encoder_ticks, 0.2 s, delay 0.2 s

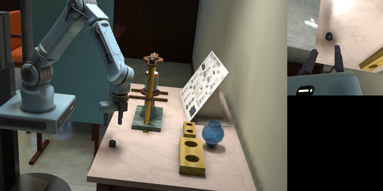R joints 21 32 -13 107 -1 48 3, 483 -246 101, 1 0 -100, 83 55 1, 48. Torso joints 417. Camera 671 -1548 702, -7 94 -35, 99 10 7
2283,2416,1897,3268,2034,2596,2087,48,417

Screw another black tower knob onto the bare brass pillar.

2305,2458,1919,3273,2055,2539,2054,48,417
